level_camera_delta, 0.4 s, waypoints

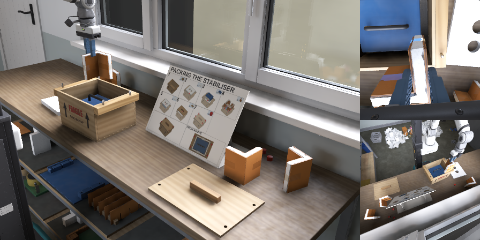R -391 457 1616, 1 100 0, -77 1 64, 23. Base. Camera 758, 0 44 90, 100 -1 0

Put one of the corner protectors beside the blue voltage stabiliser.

R482508498500504501477 B500500500
